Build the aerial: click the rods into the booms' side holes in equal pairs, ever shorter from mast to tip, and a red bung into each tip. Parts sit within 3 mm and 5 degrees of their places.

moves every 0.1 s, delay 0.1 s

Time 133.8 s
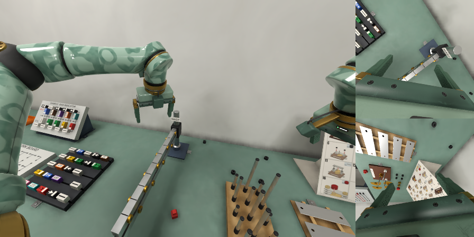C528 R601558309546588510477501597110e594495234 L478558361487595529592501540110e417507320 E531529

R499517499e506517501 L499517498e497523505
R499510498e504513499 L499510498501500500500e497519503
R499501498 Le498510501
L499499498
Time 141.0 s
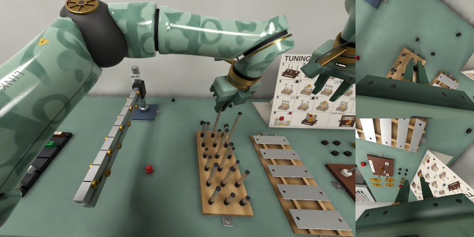C543 R598547325542588521454500589028e605494247 L535566335490595531595500530009e468510311 E517543

R499494491500498503500e509503491 L499486500
R497492486501495508500e519509484 L497469500499499497500
R495491483501491514500 L493455502497498494500
R493490483500490517500 L484453505495496490500
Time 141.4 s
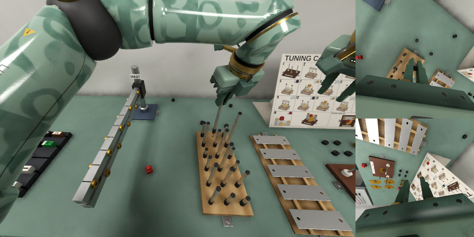C543 R598544321533591524450496586028e609495243 L534557335493595529595497531009e467507310 E517543

R492492485500490517500 L476463507493494487500
R489493486500490517500 L464472510492494484500
R488493486500489517500 L455480511491494483500
R485491485500489517500 L450487511491493484500e434518510
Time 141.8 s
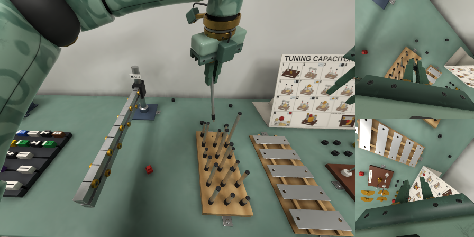C543 R594541314505596527440481578028e618500234 L522543339511597520591482538009e450502312 E517543

R482491484501490518500 L448492511491493485500
R478492485500490518500 L448496512491493485500
R472494487500490517500 L448498512490494485500
R461496492500490516500 L447500512490494485500
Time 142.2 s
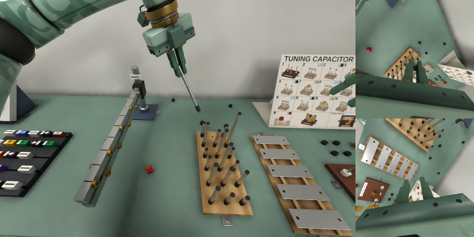C543 R587538309480594527436467569028e623506229 L503540344529595511582469549009e422511315 E517543

R453499496500491515500 L447502511491493485500
R448503504500495509500 L448504511491493485500
R448507511500500501500 L448506511490493486500
R453511516500505493500 L447507512490493486500
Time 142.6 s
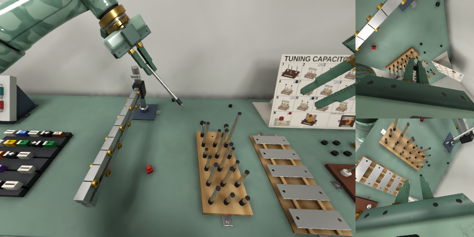C543 R569538308460588524436454561028e623509233 L481540349550587502568460561009e400522309 E517543

R462512517500508487500e470476531 L447508512490493485500
R472510516500510483500 L448509511490492485500
R480508514500511483500 L449511511490492486500
R485507511500511483500 L449512511490492486500
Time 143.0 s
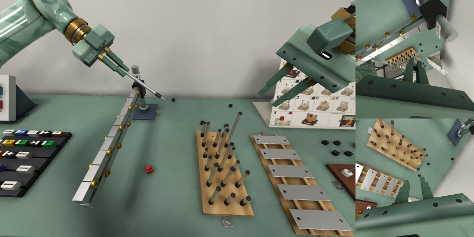C543 R552542315480594527436467569028e612500245 L456544354569572496550457575009e386531300 E517543

R487507510500510483500 L449514511490491486500
R489505509500510483500 L450515511490491486500
R491505508500510482500 L451517512490491486500
R493505507500510483500 L454521513490491486500
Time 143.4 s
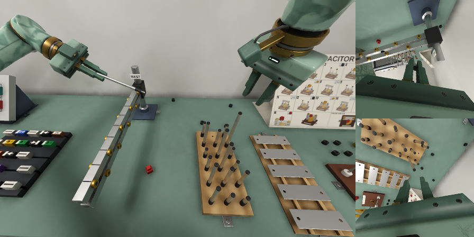C543 R546545320508596527441483579028e597491254 L434550360584555496530460587009e379537293 E517543

R495507506500510484500 L457525513490490486500
R501514504500510484500 L462531513490490487500
R505520501500509485500 L470536513491491489500
R506520500500506490500 L485541511494494493500
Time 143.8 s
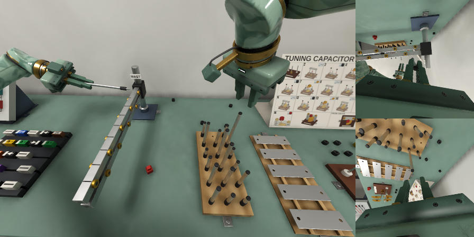C543 R545550322535591523451497587028e580487261 L416562366593536501510470595009e380542293 E517543

R504517500 L497542508497497496500
R503510500500500499500 L503531504
L504517501499499500500
L502506499
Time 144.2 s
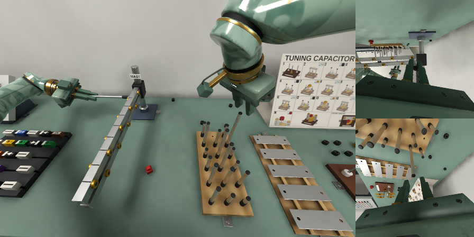C543 R547557323541588521454500589028e576488264 L414577369595531504504474596009e385549299 E517543

hold
R500500499
hold
hold
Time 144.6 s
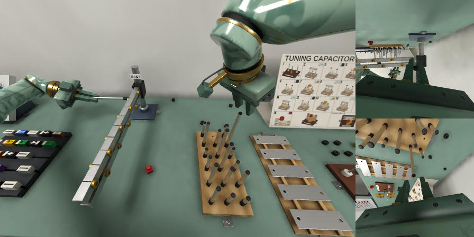C543 R547557323541589521454500589028e576488264 L415578369595531505504474597009e385550298 E517543

hold
L503498498e497495497
L504497496
L503497496
L502498498
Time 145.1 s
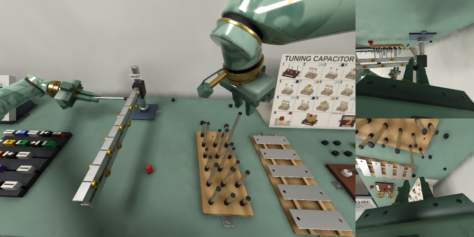C543 R547557323541589521454500589028e576489264 L416578368595531504504474596009e384549297 E517543

L506499500
L510499499
L513499498
L513499499
